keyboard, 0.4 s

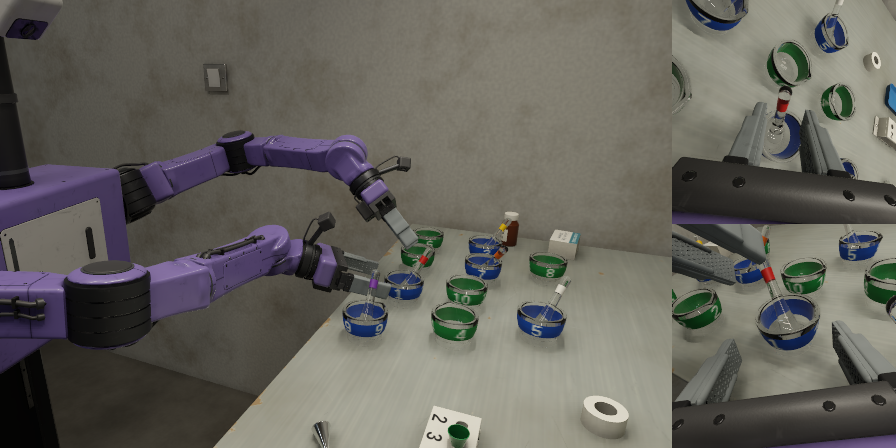R 81 380 844, 94 32 13, 13 0 -99, 94. L 145 316 885, 58 68 -44, -16 -44 -88, 36. Camera 429, 0 31 95, 100 -1 0

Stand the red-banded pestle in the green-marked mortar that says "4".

R> d37 f12 w1 L> d12 f16 s9
